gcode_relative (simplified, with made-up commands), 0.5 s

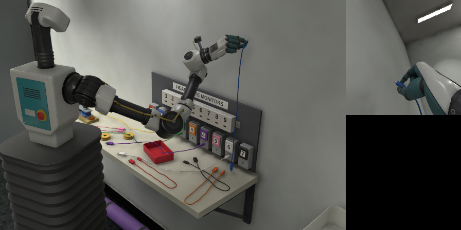R 431 -653 1479, 50 -86 -5, -52 -34 78, 1, tips 17 36 124, 16 58 125, 7 45 63, -10 44 55, -22 42 51. Base. Camera -1062 -1020 1829, 83 38 -41, 42 -91 1

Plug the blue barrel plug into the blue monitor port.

G91 G1 X-15.2 Y32.9 Z44.5 A0.6 B-10.0 C4.4 S0.4
